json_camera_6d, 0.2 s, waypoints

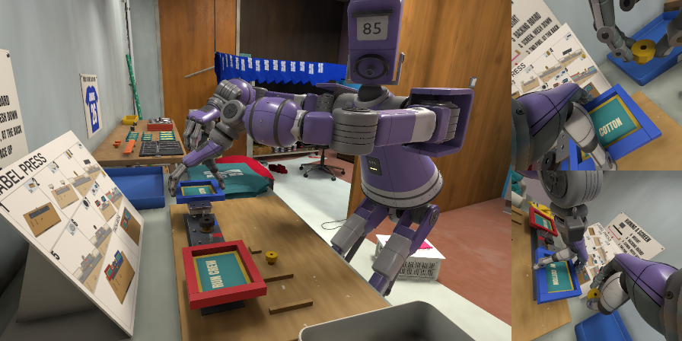R -183 -68 872, -33 94 10, -40 -4 -92, 17, tips 16 28 125, 23 61 125, 6 59 125, -10 43 56. L -157 50 791, -3 96 28, 95 -6 30, 96, tips 15 19 119, 21 -112 121, 4 -111 123, -12 -111 119. Base. Camera 390, 3 -96 -29
{"right": {"position": [-0.183, -0.068, 0.872], "rotation": [0.855, 0.344, -0.389, -0.399, -0.044, -0.916], "gripper": 0.017, "thumb": [0.016, 0.028, 0.125], "index": [0.023, 0.061, 0.125], "middle": [0.006, 0.059, 0.125], "ring": [-0.010, 0.043, 0.056]}, "left": {"position": [-0.157, 0.050, 0.791], "rotation": [-0.301, -0.280, 0.912, 0.953, -0.058, 0.296], "gripper": 0.096, "thumb": [0.015, 0.019, 0.119], "index": [0.021, -0.112, 0.121], "middle": [0.004, -0.111, 0.123], "ring": [-0.012, -0.111, 0.119]}, "base": [0.000, 0.000, 0.000]}

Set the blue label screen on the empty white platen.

{"right": {"position": [-0.183, -0.069, 0.872], "rotation": [0.855, 0.343, -0.388, -0.398, -0.042, -0.916], "gripper": 0.002, "thumb": [0.016, 0.049, 0.118], "index": [0.022, 0.052, 0.122], "middle": [0.005, 0.048, 0.119], "ring": [-0.010, 0.042, 0.056]}, "left": {"position": [-0.157, 0.054, 0.791], "rotation": [-0.309, -0.282, 0.908, 0.951, -0.072, 0.301], "gripper": 0.096, "thumb": [0.012, 0.005, 0.122], "index": [0.020, -0.096, 0.126], "middle": [0.005, -0.103, 0.124], "ring": [-0.011, -0.107, 0.120]}, "base": [0.000, 0.000, 0.000]}
